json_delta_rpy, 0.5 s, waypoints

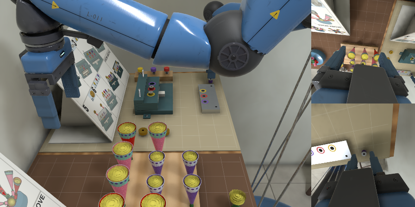R 286 -369 828, 1 0 -100, 8 -100 0, 37. L 595 187 1040, 0 0 -100, 0 -100 0, 94. Base. Camera 343 629 1343, 13 -83 -55, -99 -12 -5

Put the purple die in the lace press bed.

{"right": {"position": {"x": -0.2, "y": -1.2, "z": -1.4}, "rotation": {"roll": -0.2, "pitch": 0.4, "yaw": 0.1}}, "left": {"position": {"x": 0.0, "y": -0.3, "z": 0.2}}}
